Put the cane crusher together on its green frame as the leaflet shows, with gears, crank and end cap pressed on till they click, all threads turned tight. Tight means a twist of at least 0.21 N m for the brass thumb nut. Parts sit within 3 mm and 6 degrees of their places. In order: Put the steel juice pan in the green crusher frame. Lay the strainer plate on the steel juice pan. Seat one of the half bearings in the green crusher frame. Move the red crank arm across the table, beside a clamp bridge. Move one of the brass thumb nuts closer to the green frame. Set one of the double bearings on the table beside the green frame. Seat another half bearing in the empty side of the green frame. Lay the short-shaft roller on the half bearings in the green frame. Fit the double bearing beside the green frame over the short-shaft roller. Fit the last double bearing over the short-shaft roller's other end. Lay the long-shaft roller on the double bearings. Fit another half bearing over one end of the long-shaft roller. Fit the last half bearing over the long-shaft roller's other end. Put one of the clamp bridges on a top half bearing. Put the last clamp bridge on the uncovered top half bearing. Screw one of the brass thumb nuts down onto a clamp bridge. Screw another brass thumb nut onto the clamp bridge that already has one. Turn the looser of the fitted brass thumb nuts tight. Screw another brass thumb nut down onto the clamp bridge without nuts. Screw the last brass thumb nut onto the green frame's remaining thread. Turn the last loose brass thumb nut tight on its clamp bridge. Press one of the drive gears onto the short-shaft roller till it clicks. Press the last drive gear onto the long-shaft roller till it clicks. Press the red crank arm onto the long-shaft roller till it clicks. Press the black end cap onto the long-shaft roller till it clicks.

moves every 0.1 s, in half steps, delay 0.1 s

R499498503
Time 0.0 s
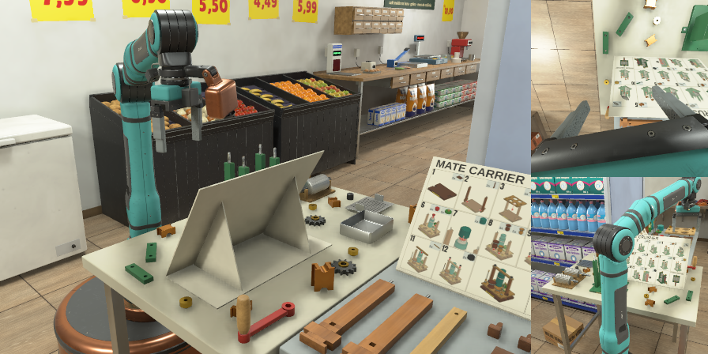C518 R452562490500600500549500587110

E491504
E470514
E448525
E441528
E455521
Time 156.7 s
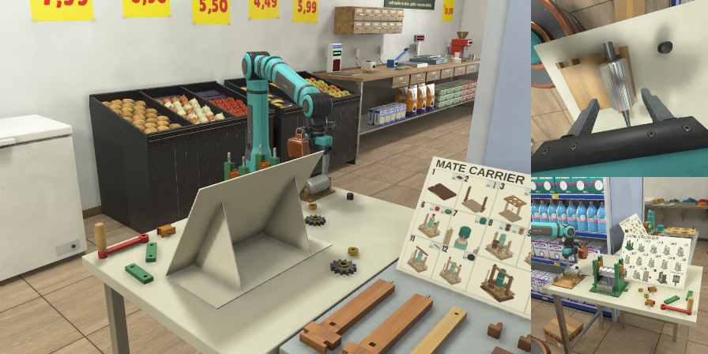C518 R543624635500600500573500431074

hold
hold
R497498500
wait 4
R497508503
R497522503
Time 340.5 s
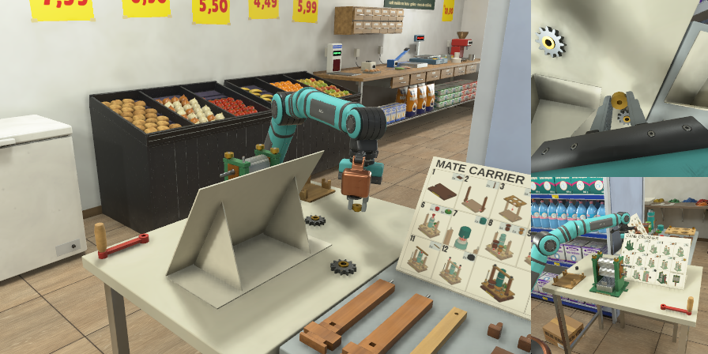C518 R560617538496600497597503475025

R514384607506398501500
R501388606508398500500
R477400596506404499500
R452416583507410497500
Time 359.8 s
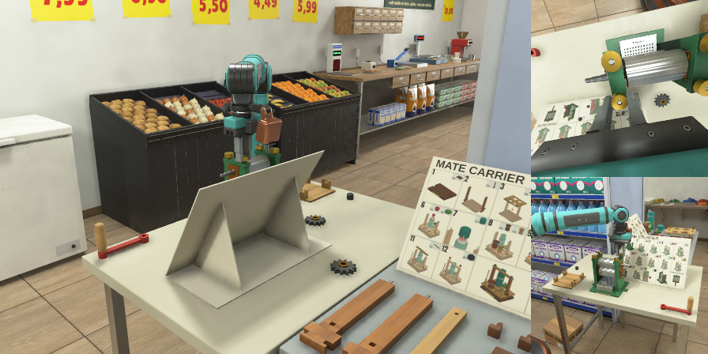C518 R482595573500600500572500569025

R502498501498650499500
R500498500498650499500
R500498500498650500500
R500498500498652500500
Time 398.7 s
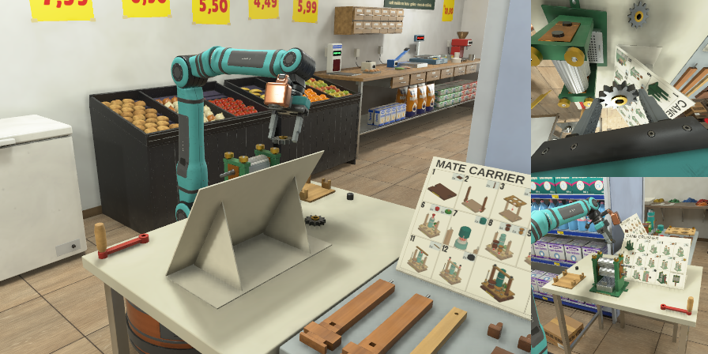C518 R510581576480588457590500457065

B507424536
B507426535
B506428534
B506431533
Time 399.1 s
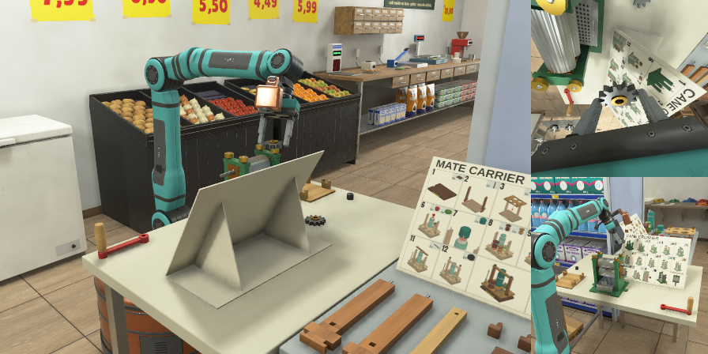C518 R503581562484588455594500467065

B505434532
B505438530
B505442527
B504447525
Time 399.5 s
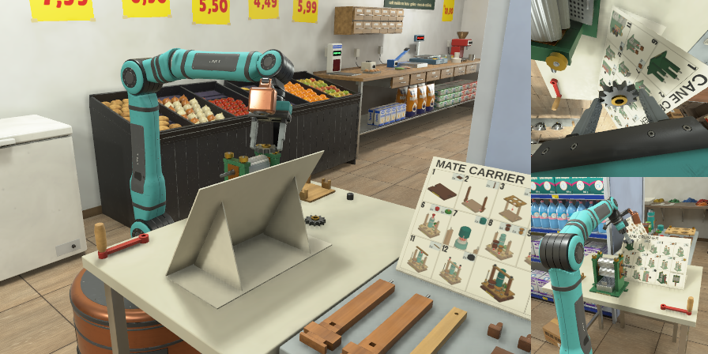C518 R499581552488588454597500474065

B503453523
B503458520
B503464517
B502470514
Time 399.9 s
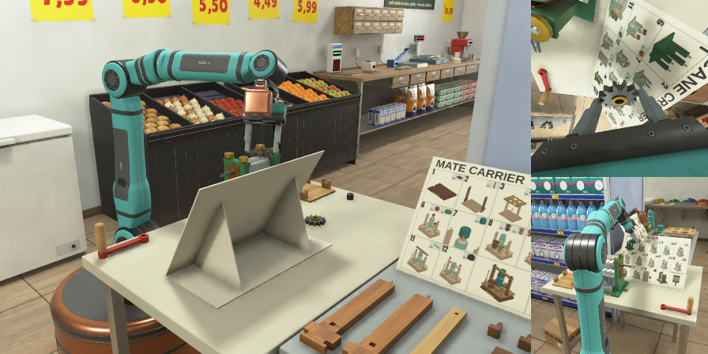C518 R495581542491588453598500482065

B501476511
B501483508
B501489506
hold
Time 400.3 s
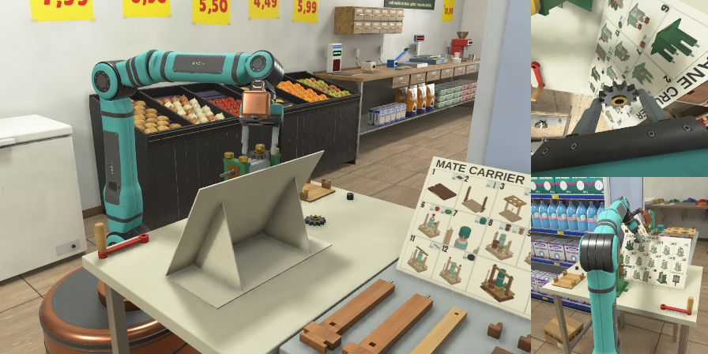C518 R494581536493588453599500485065

hold
hold
R489506508508502499500
R476520514520504499500
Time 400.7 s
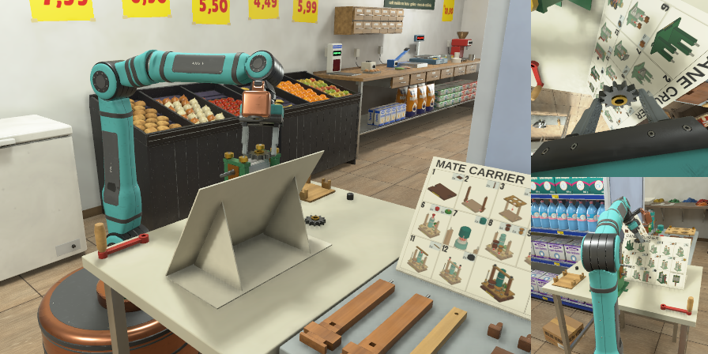C518 R494581536493588453599500486065

R453542527540508496500
R433560541558510493500
R415570550573514488500
R403570558580518484500
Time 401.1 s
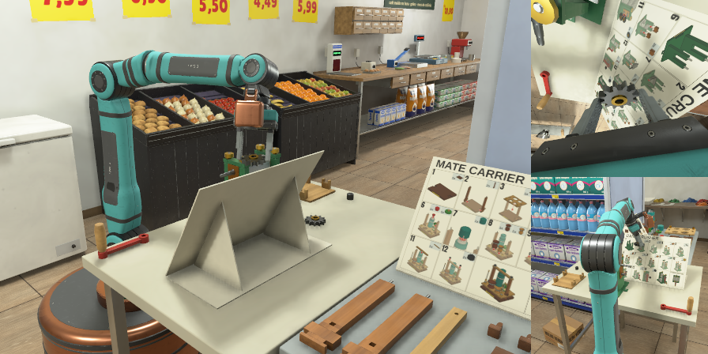C518 R489586539493595468598501482065

R396558563583520478500
R394546566582522474500
R398548564579524468500
R408558559577526464500
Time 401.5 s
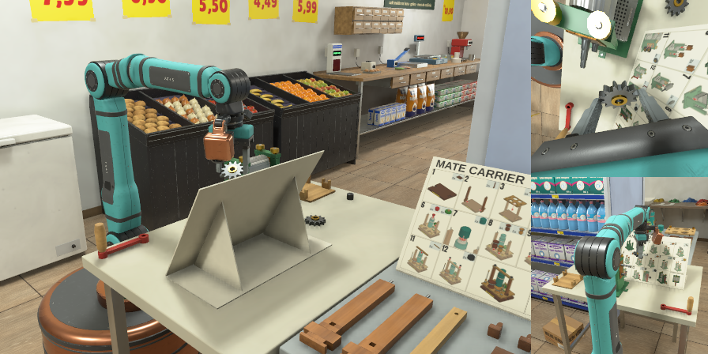C518 R474597549503599511596500473065

R422574554573530458500
R436584548569532456500
R460582546560534456500
R485574544553532458500
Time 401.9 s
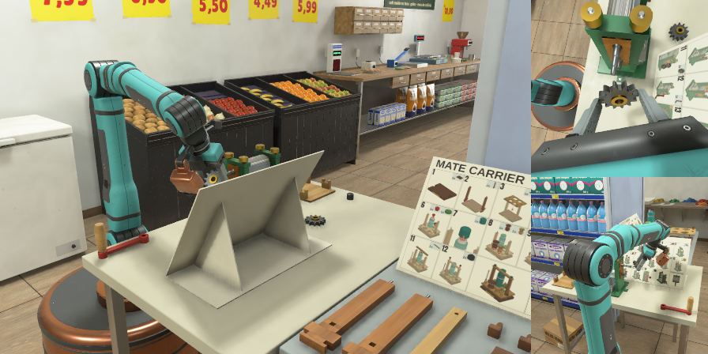C518 R461608557526585546591495458065

R518558547546532458500
R542542547541532459500
R551526541533528466500
R548514532524522472500
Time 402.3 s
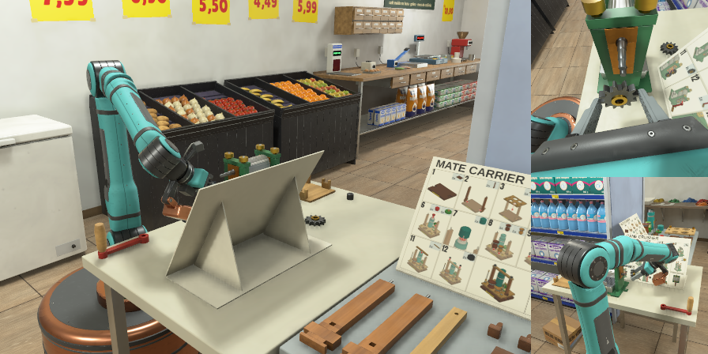C518 R462618564552561560580489441065

R532506520515514483500
hold
hold
hold
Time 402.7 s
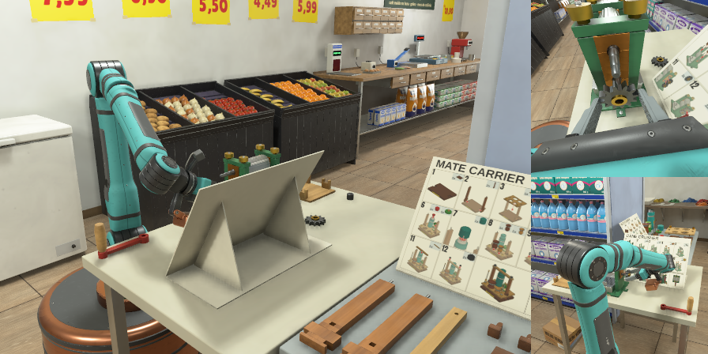C518 R468621568565548560572487432065

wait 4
R500498500
hold
hold
R503498506501500499500
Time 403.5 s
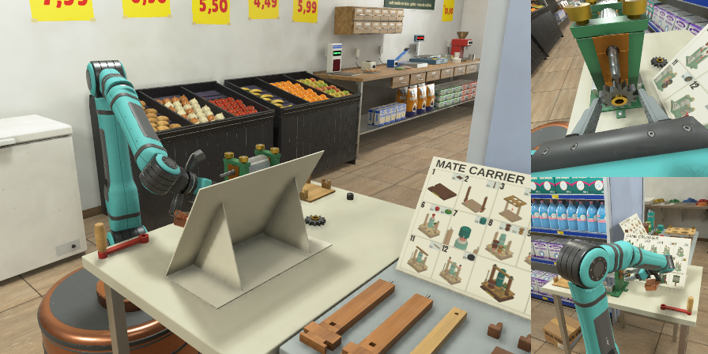C518 R468621568565547560572487432065

R507498513
R511500517
R514498517
R514498517
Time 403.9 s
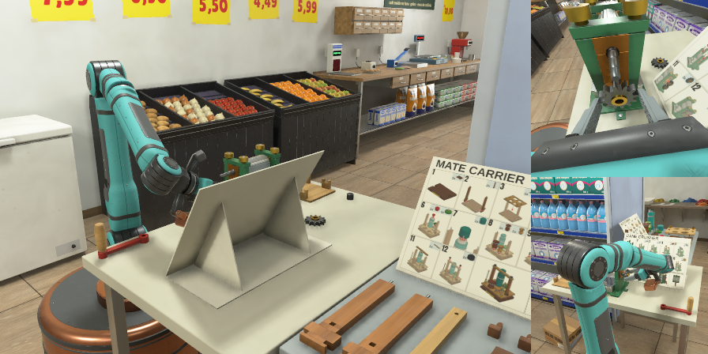C518 R469621569565547560572487432065

R514498517
R515498519
R515498519
R514498517
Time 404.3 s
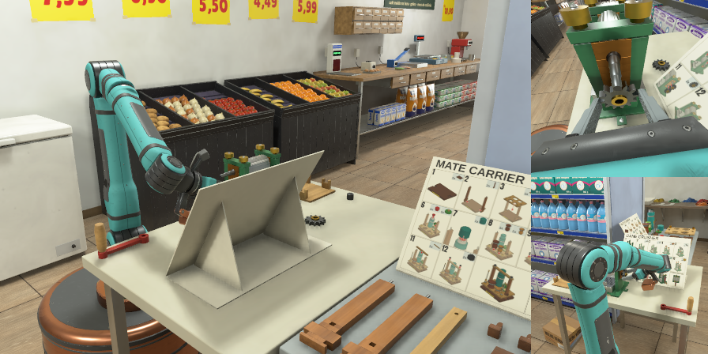C518 R471621571565546560572487432065

R511498514
R510498513
R508500512
R508500512
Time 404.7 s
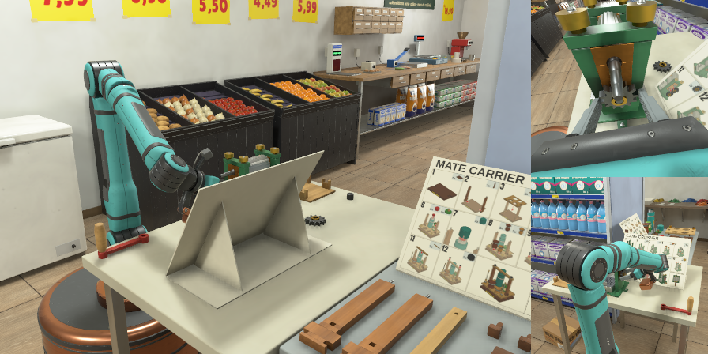C518 R473621573565547560572487432065

hold
R505500509
R503500506
R500500503
R499500501
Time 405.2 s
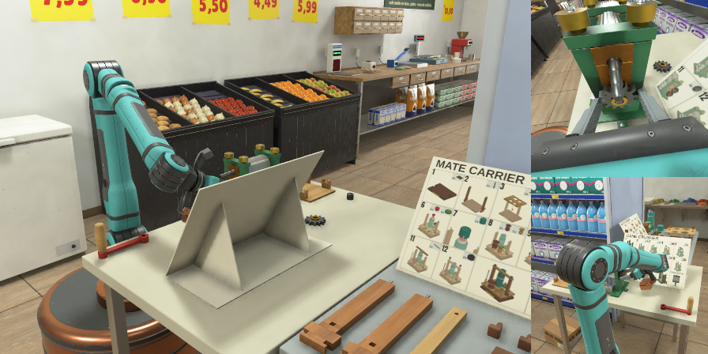C518 R473621573565547560572487432065

R496500498
R494500497
hold
R494500497
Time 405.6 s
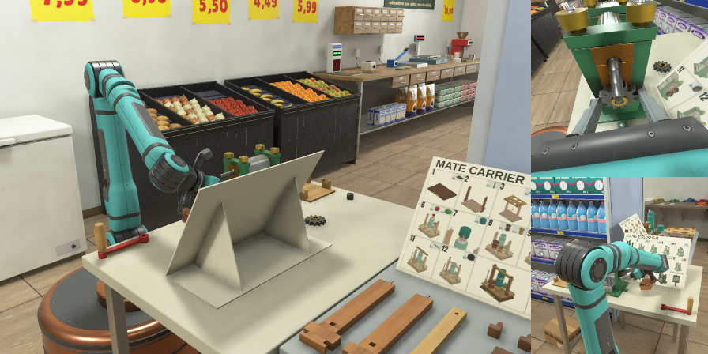C518 R473621574565546560572487432065

hold
hold
R496500498499500501513
hold
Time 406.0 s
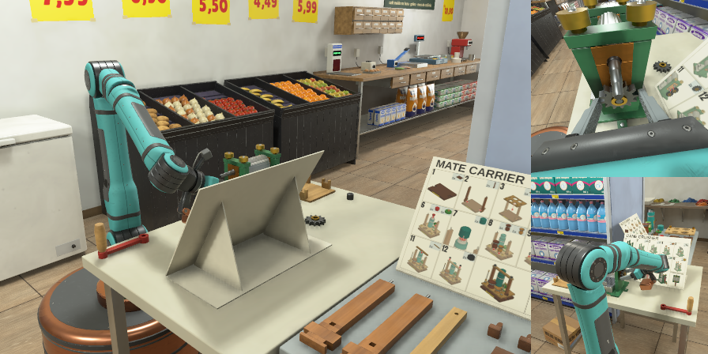C518 R473621573565546560572487432065

hold
hold
hold
hold
R489490491
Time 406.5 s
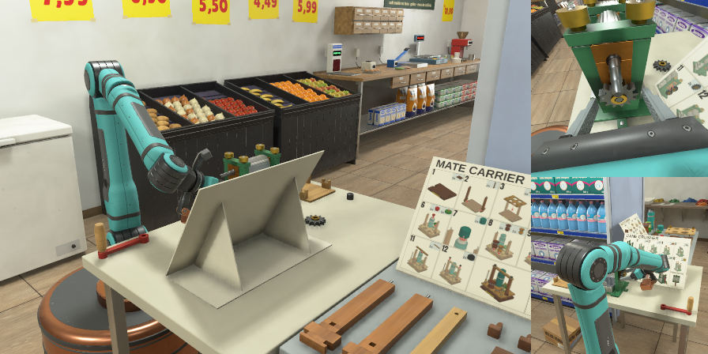C518 R472621573565547560572487432078

R478482482
R466464469
R463448464500500500508
R477424470
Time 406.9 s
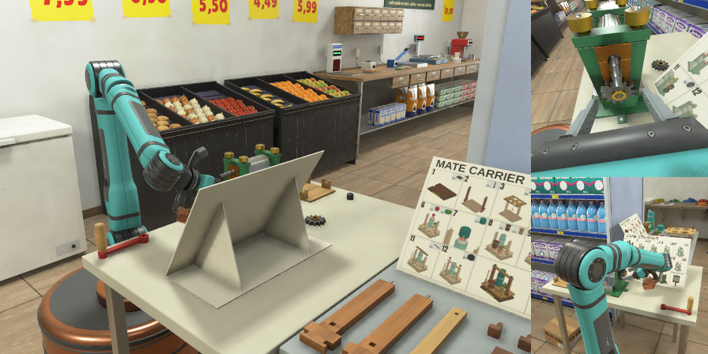C518 R469618570565547560572487432078

R498402483
R521382496
R539370507500498503500
R555374514499490520500
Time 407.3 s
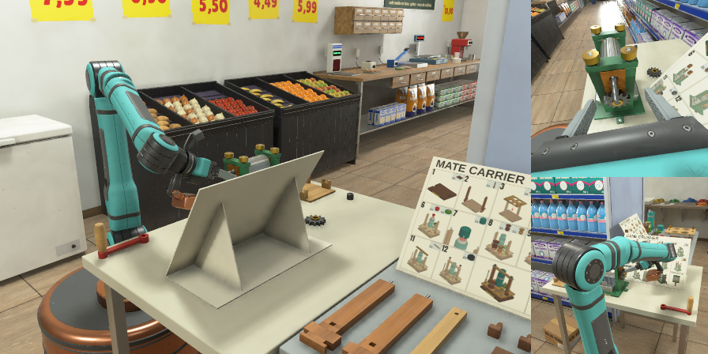C518 R469603567565547560572487432086

R569388520497482541500
R587414523490474560500
R600438527485472574500
R614460527476472578500
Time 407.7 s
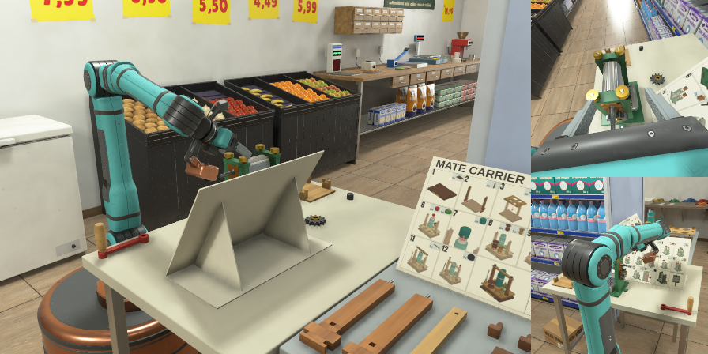C518 R478588569552558563578499438086

R622476527467476579500
R627488526457480576500
R629498525448482570500
R631506521441484563500
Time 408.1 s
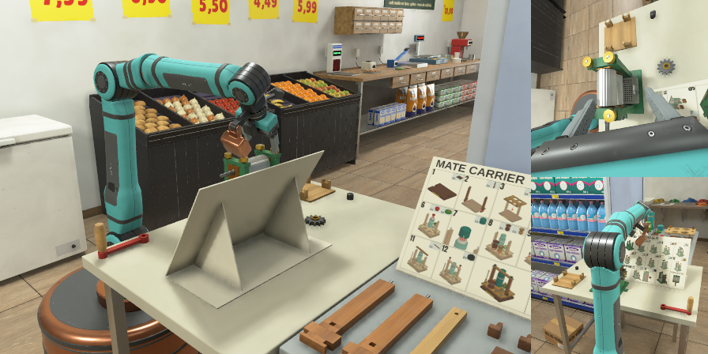C518 R499583573508584554580527447086

R633512519433486554500
R632522516428490544500
R627536513425490536500
R610558507424492525500
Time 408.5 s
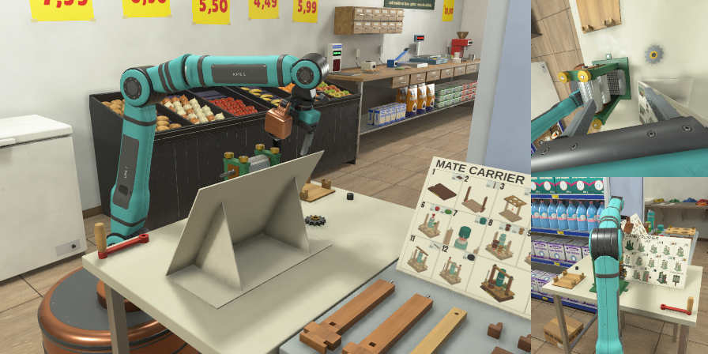C518 R519586575478595521576531442086

R591580502424492516500
R564604497424492505500
R545622494429490499500
R525636492448492497500
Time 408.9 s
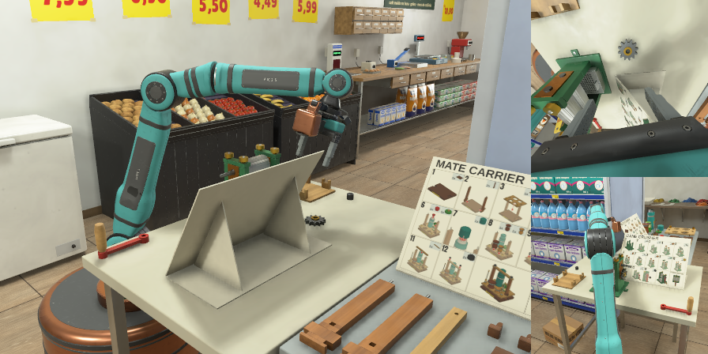C518 R534599576468593481576513436086

R513644494
R505646496
R499640498
R497616500
